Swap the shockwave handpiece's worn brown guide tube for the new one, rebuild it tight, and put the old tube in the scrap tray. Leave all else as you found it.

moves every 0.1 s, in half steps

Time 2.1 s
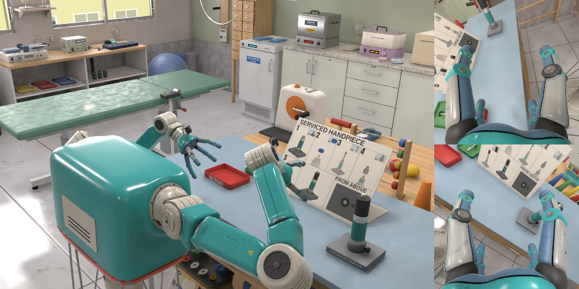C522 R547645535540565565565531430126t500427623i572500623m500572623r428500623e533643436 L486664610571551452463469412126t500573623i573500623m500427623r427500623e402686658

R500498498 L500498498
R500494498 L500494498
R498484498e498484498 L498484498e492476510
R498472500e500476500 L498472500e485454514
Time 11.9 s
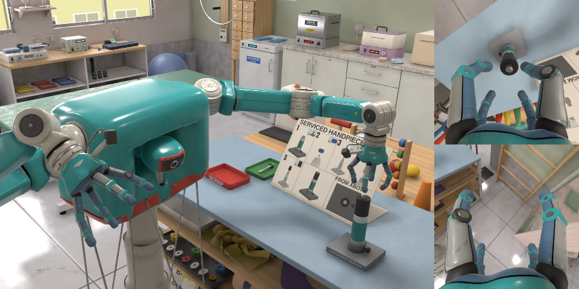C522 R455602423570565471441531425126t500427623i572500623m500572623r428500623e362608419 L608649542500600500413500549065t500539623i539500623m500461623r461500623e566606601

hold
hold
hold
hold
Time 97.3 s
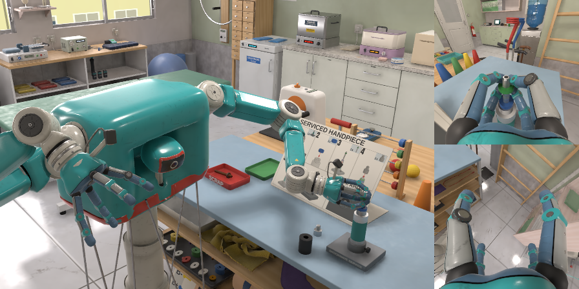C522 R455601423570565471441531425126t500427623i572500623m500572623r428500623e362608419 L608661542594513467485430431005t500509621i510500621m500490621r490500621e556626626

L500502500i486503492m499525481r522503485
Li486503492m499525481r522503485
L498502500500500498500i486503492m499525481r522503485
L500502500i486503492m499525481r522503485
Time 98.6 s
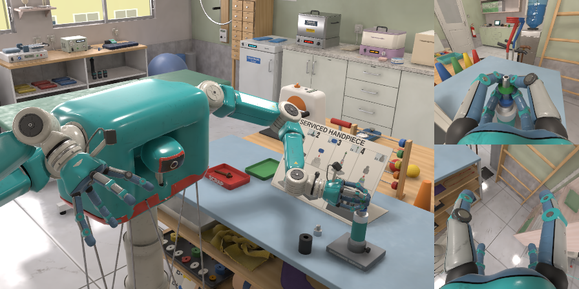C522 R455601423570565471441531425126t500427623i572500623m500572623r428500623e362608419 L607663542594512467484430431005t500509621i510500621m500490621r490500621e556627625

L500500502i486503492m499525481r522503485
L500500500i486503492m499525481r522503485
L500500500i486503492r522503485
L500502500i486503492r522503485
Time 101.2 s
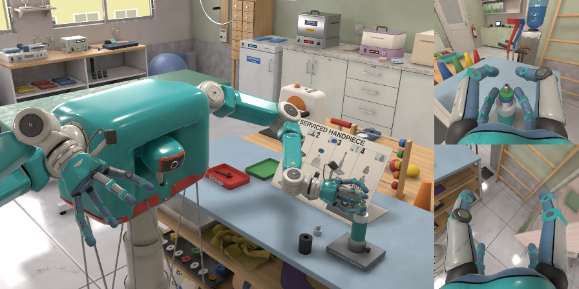C522 R455601423570565471441531425126t500427623i572500623m500572623r428500623e362608419 L604662543594511468485429431049t500530622i529500622m500468622r470500622e555628626

L454488516i506500501m500488500
L445486518500500510500t500502501m500500501
L434482525499498525500m500506501
L437492532499496541500t500501500i501500500
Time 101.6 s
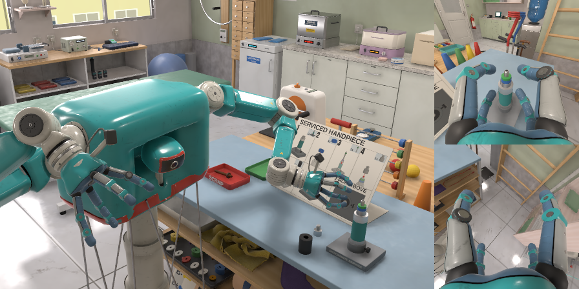C522 R455601423570565471441531425126t500427623i572500623m500572623r428500623e362608419 L591660548592523468495427431056t500533623i533500623m500464623r468500623e554625631

L449510538499494553500
L467524538501492559500
L483532536503490561500
L492532537503488561500
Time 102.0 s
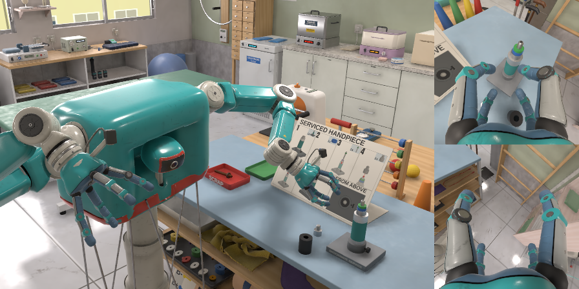C522 R455601423570565471441531425126t500427623i572500623m500572623r428500623e362608419 L584667556575561475531434431053t500533623i533500623m500466623r467500623e553615638

L493530536503486561500
L493530534504484558500
L493534534507482560500
L495538532509482559500
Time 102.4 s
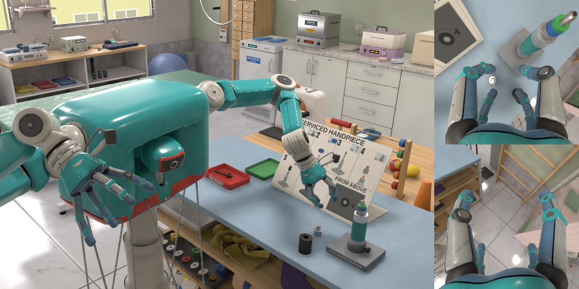C522 R455601423570565471441531425126t500427623i572500623m500572623r428500623e362608419 L582675564543589486564459435053t500533623i533500623m500467623r467500623e553606641

L496542528510482557500
L497548523512482555500
L496556519513482550500
L496554511510486537500
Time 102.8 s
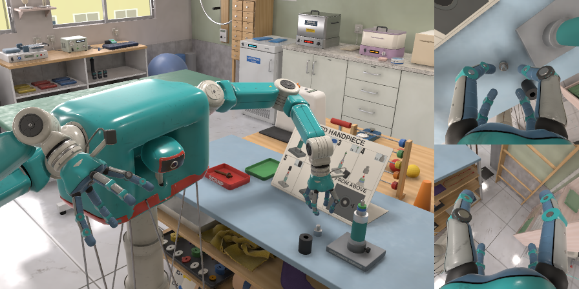C522 R455601423570565471441531425126t500427623i572500623m500572623r428500623e362608419 L581687569507600498582493443053t500533623i533500623m500467623r467500623e555609636

L497546505507492521500
L499530504504496509500
L498512502501498504500
hold
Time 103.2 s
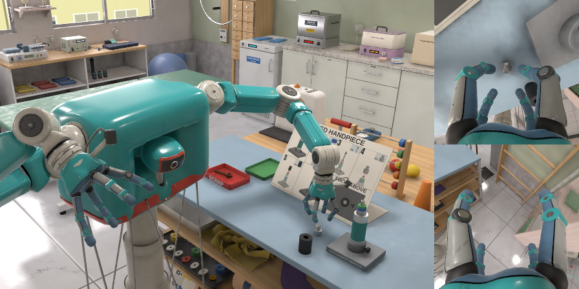C522 R455601423570565471441531425126t500427623i572500623m500572623r428500623e362608419 L581693570500600500584500445053t500533623i533500623m500467623r467500623e556614633

hold
hold
L498516502t500496500i495500500m500504500r505500500
L498534502
L498550500t500496500i495500500
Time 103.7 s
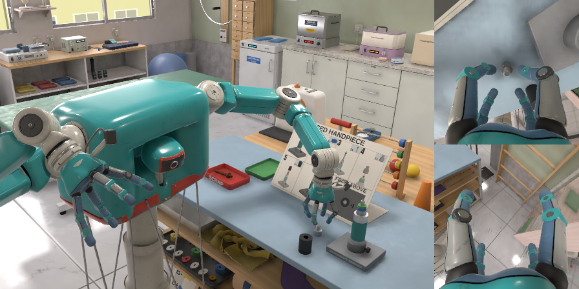C522 R455601423570565471441531425126t500427623i572500623m500572623r428500623e362608419 L581697570500600500584500445049t500531623i531500623m500469623r470500623e556616632

L498556500500500498500t500496500i496500500m500504500r504500500
L500550500t500496500i497500500m500504500
L500538500t500495499i492500498m500507499r507500498
L498520500t500499500i499500500m500502500r501500500
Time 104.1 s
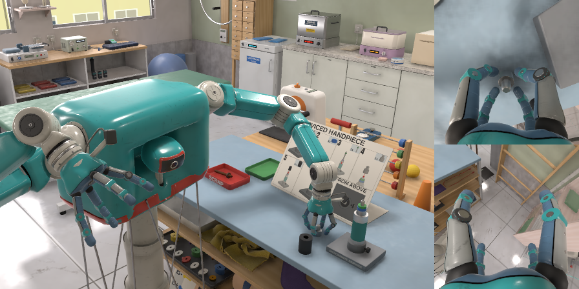C522 R455601423570565471441531425126t500427623i572500623m500572623r428500623e362608419 L581708570500600500584499445039t500526623i526500623m500473623r474500623e556622630

L498504502t500495499i492500498m500507498r508500498
Lt500501501i502500501m500499501r498500501
hold
Li504500501
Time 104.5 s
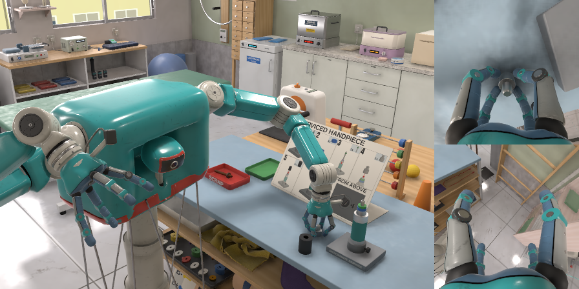C522 R455601423570565471441531425126t500427623i572500623m500572623r428500623e362608419 L581709570501600500584499445036t500525623i524500623m500476623r477500622e555623630

hold
hold
Lt500494500i495500500m500505500r504500500
Li495500500
Lt500494500m500505500r505500500
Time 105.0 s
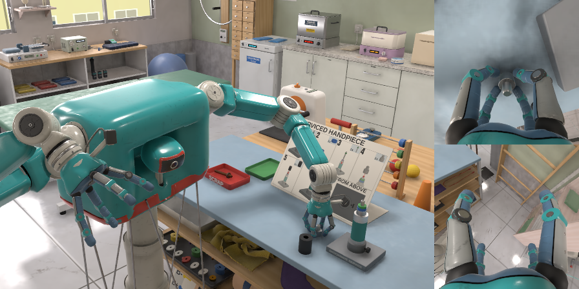C522 R455601423570565471441531425126t500427623i572500623m500572623r428500623e362608419 L581709570501600500584499445032t500522623i523500623m500477623r477500623e555623630

Lt500494500i495500500m500505500r505500500
Lt500494500i495500500m500505500r505500500
Lt500494500i495500500m500505500r505500500
Lt500499500i495500500m500501500r505500500
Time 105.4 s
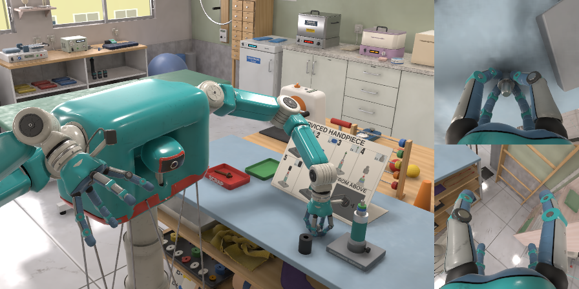C522 R455601423570565471441531425126t500427623i572500623m500572623r428500623e362608419 L581709570501600500584499445023t500517624i519500624m500481624r481500624e555623630

Lt500495498i495500498m500506497r505500498
Lt500489494i487500493m500515492r513500493
Lt500484491i480500488m500522488r520500488
Lt500484491i479500488m500522488r520500488
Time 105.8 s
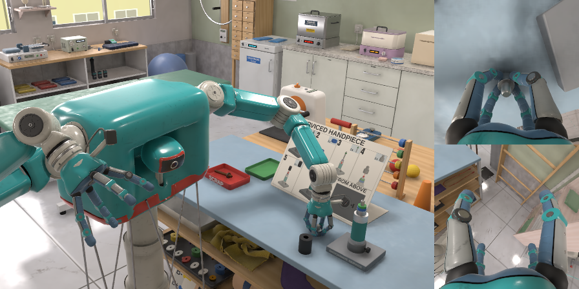C522 R455601423570565471441531425126t500427623i572500623m500572623r428500623e362608419 L581709570501600500584499445021t500516623i517500623m500482623r483500623e555623630

hold
hold
L500476500
L500452500
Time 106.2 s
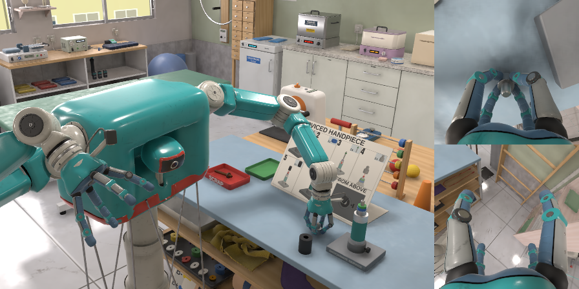C522 R455601423570565471441531425126t500427623i572500623m500572623r428500623e362608419 L581706570501600499584499445020t500516623i517500623m500482623r483500622e556622630

L500430500500498500500
L498416500500496500500
L500408500500494500500
L498408500500494502500
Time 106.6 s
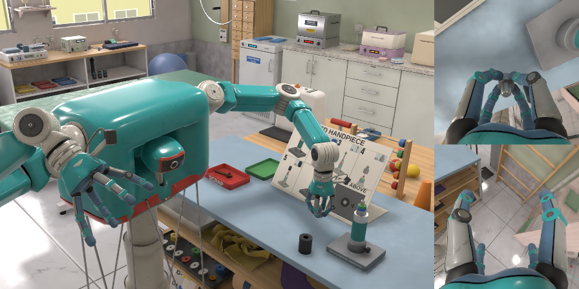C522 R455601423570565471441531425126t500427623i572500623m500572623r428500623e362608419 L581688570501600500586499448020t500516623i517500623m500482623r483500622e556613634

L498408498500492502500
L500408498500492500500
L502408498500492500500e501452504
L509406492500492502500
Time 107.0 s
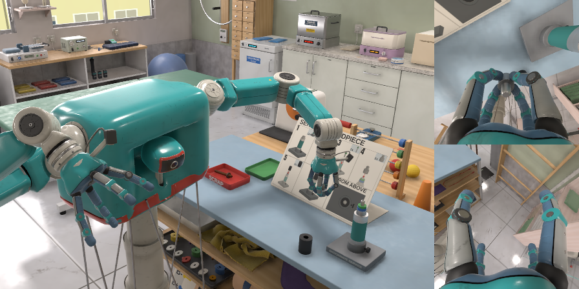C522 R455601423570565471441531425126t500427623i572500623m500572623r428500623e362608419 L581668569501600500589499453020t500516623i517500623m500482623r483500622e556602636

L523416475500490502500
L539430455500490500500
L556454435500490500500
L566478424500490502500
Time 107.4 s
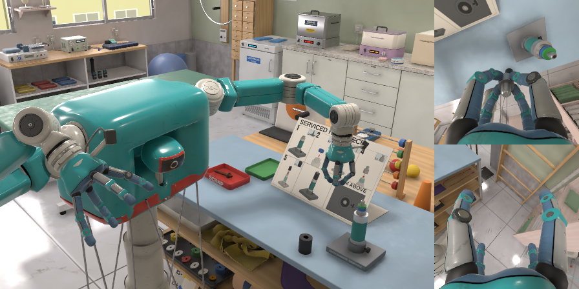C522 R455601423570565471441531425126t500427623i572500623m500572623r428500623e362608419 L590656560500600500591500460020t500516623i517500623m500482623r483500622e561600626

L566492424500492502500
L561496432500494500500
L548496447502496498500
L533498462
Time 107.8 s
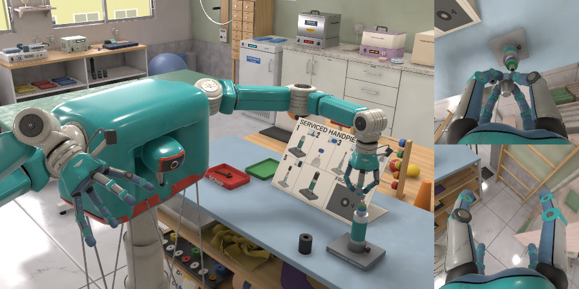C522 R455602423570565471441531425126t500427623i572500623m500572623r428500623e362608419 L604655544499600501593501464020t500516623i517500623m500482623r483500622e566604607

L516498480500498498500
L505498495
hold
hold
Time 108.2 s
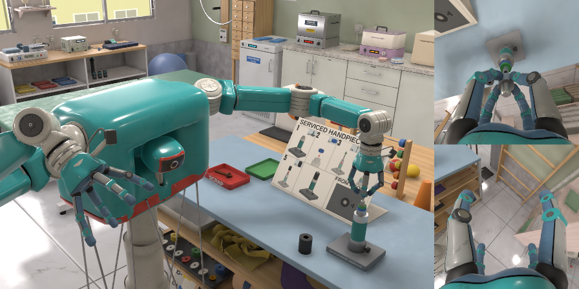C522 R455601423570565471441531425126t500427623i572500623m500572623r428500623e362608419 L605656542500600501594500465020t500516623i517500623m500482623r483500622e566604603

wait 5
L498496502
hold
hold
L498496500
hold
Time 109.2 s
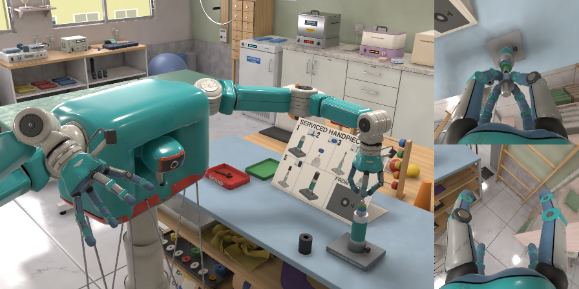C522 R455601423570565471441531425126t500427623i572500623m500572623r428500623e362608419 L605656543500600501594500465020t500516623i517500623m500482623r483500622e566604603

hold
L501500504
L503504505
L503506505
L500508502
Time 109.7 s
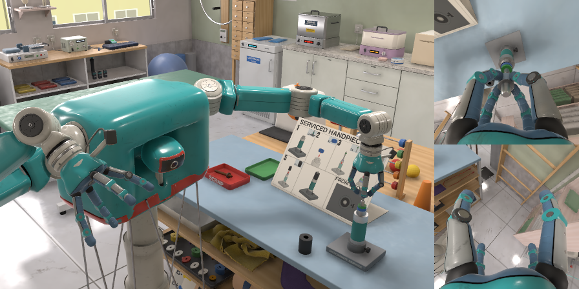C522 R455601423570565471441531425126t500427623i572500623m500572623r428500623e362608419 L606657543500600501594500465020t500516623i517500623m500482623r483500622e566605603

L500508502
L500508500
L498506500
L498508500
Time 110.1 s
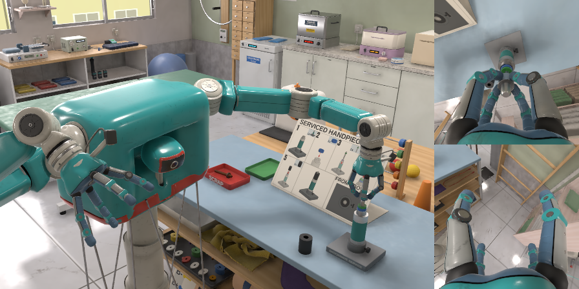C522 R455601423570565471441531425126t500427623i572500623m500572623r428500623e362608419 L606659543500600501594500465020t500516623i517500623m500482623r483500622e566606603

L500508502498500498500
L498508500
L498506500500500500500
L498508500
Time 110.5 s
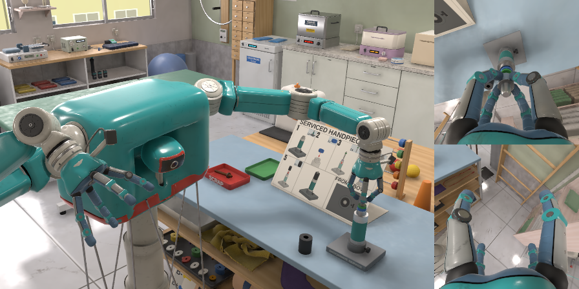C522 R455601423570565471441531425126t500427623i572500623m500572623r428500623e362608419 L606662543500600500594500465020t500516623i517500623m500482623r483500622e566607604

L498508500
L498508502i480499489r519499490
L500508502i480499489r519499490
L500508500i480499489r519499490
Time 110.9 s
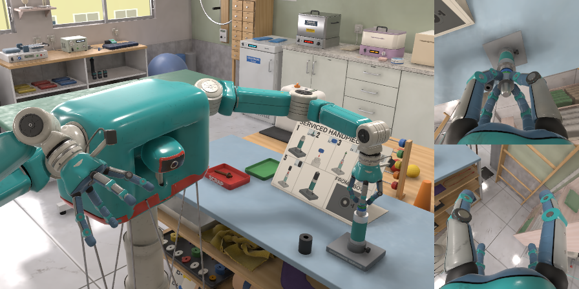C522 R455601423570565471441531425126t500427623i572500623m500572623r428500623e362608419 L606664543500600500594500465020t500516623i517500623m500482623r483500622e566608603

L498504500i480499489r519499490
Li480499488r519499489
L498502502
L500498500i480499489r519499490
L498496500i480499489r519499490
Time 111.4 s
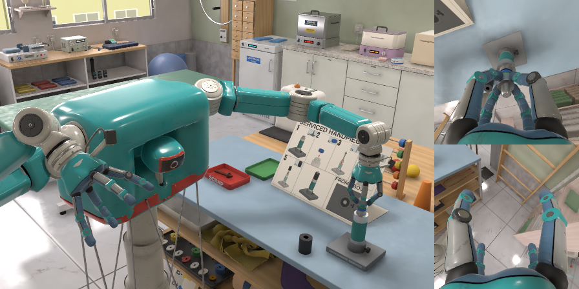C522 R455601423570565471441531425126t500427623i572500623m500572623r428500623e362608419 L606664543500600500594500465020t500516623i517500622m500482623r483500622e566609603

Li480499489r519499490
L498498502i480499489r519499490
Li480499489r519499489
Li480499489r519499489
Lt500486492i481499489m501521489r518499490
L498498502500502500500t500493497i490499496m500510496r509499496
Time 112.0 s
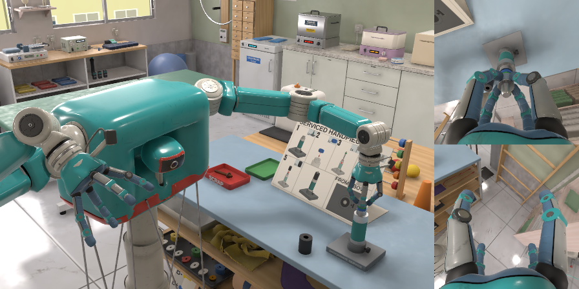C522 R455601423570565471441531425126t500427623i572500623m500572623r428500623e362608419 L606664543500600500594500465020t500516623i517500622m500482623r483500622e566609603

L498498502500504500500t500501500i500500501m500500501r500500501
Lt500502500i502500500m500498500r499500500
L500498502500502500500t500503500i503500500m500497500r497500500
Lt500503499i504500499m500496499r497500499
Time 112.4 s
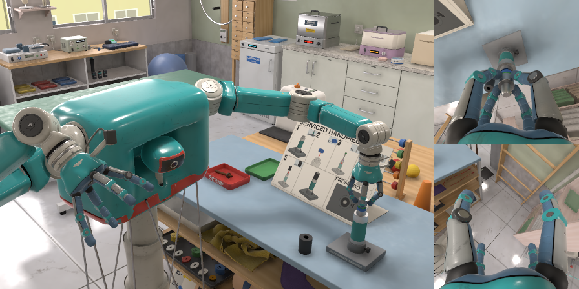C522 R455601423570565471441531425126t500427623i572500623m500572623r428500623e362608419 L606664543500600500593500463026t500519623i519500623m500479623r480500623e566609604

Lt500509500i509500500m500491500r491500500
L498486500500498500500t500517500i517500500m500484500r483500500
L498468500500496500500t500517500i516500500m500485500r484500500
L494446499500492500500
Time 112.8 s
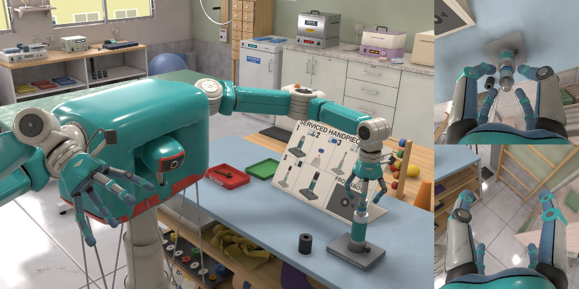C522 R455601423570565471441531425126t500427623i572500623m500572623r428500623e362608419 L606660543500600500594500465056t500535623i534500623m500466623r466500623e566607604

L484432501500486500500i506500500r494500500
L458444505500470500500
L426472508500448500500
L412492509500434500500
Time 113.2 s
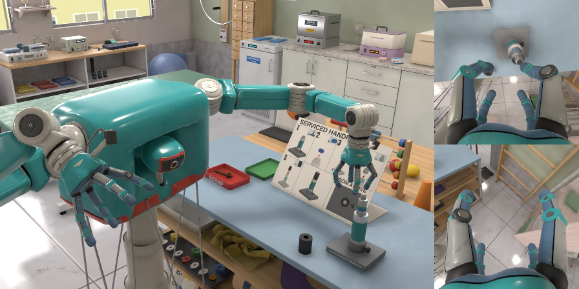C522 R455601423570565471441531425126t500427623i572500623m500572623r428500623e362608419 L594651544501600500600499494062t500538623i538500623m500462623r462500623e565603609

L414498510500428502500
L420500507498426502500
L426504506498424502500e493500526
L434512508500426502500e494500522
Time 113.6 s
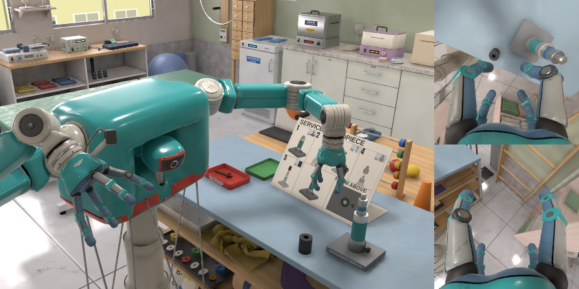C522 R455601423570565471441531425126t500427623i572500623m500572623r428500623e362608419 L577652546500600499588500548062t500538623i538500623m500462623r462500623e564604617

L438524507500426502500
L448540505500426502500
L460552505500426500500
L474560504500428500500
